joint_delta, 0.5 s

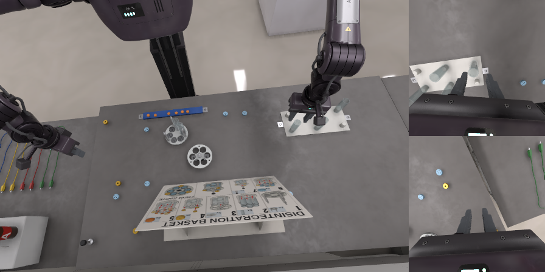R joints 109 68 -123 110 -72 1 -24, 421 -337 157, 0 0 -100, -44 -90 0, 23. L joints 104 78 -124 97 -68 0 -89, 413 451 116, 0 -1 -100, -29 -96 1, 40. Torso joints 816. Base. Camera 716 123 790, -40 -2 -92, 14 99 -9

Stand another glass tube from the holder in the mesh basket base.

L498497500482497505475500 B500500500
